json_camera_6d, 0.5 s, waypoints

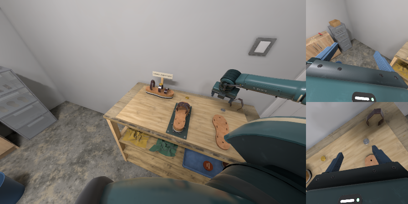R 422 -28 630, 37 37 85, 74 44 -51, 88. L -536 25 111, -51 -30 81, 84 5 54, 110. Base. Head -26 40. Camera 1325, 0 -77 -64
{"right": {"position": [0.422, -0.028, 0.630], "rotation": [0.566, -0.816, 0.112, 0.736, 0.440, -0.514], "gripper": 0.088}, "left": {"position": [-0.536, 0.025, 0.111], "rotation": [0.202, -0.954, -0.222, 0.838, 0.051, 0.544], "gripper": 0.110}, "base": [0.000, 0.000, 0.000], "head": [-0.447, 0.696]}

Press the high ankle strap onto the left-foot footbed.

{"right": {"position": [0.587, -0.037, 0.662], "rotation": [0.694, -0.719, -0.006, 0.557, 0.542, -0.630], "gripper": 0.088}, "left": {"position": [-0.536, 0.025, 0.111], "rotation": [0.202, -0.954, -0.222, 0.837, 0.051, 0.544], "gripper": 0.110}, "base": [0.000, 0.000, 0.000], "head": [-0.446, 0.697]}
